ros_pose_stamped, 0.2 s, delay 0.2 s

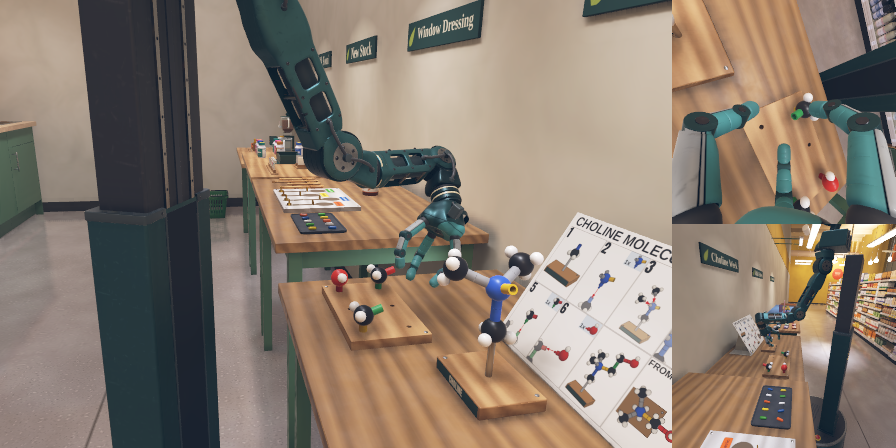R 354 139 148, -38 -48 -79, -89 43 17, 67, tips 0 -42 152, 36 21 152, -36 21 152. Base. Camera 365 -790 489, -18 95 -26, 98 19 2
pose: {position: {x: 0.3543, y: 0.1387, z: 0.1481}, orientation: {x: 0.524, y: -0.788, z: 0.099, w: 0.307}}
gripper: {position: 0.0670}
thumb: {thumb_x: 0.0000, thumb_y: -0.0418, thumb_z: 0.1524}
index: {index_x: 0.0362, index_y: 0.0209, index_z: 0.1523}
middle: {middle_x: -0.0362, middle_y: 0.0209, middle_z: 0.1524}
base: {forward: 0.0000, left: 0.0000, turn_left: 0.000}

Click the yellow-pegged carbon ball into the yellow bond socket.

pose: {position: {x: 0.2900, y: 0.1404, z: 0.1091}, orientation: {x: 0.481, y: -0.819, z: 0.094, w: 0.297}}
gripper: {position: 0.0673}
thumb: {thumb_x: 0.0000, thumb_y: -0.0411, thumb_z: 0.1523}
index: {index_x: 0.0364, index_y: 0.0210, index_z: 0.1522}
middle: {middle_x: -0.0360, middle_y: 0.0210, middle_z: 0.1523}
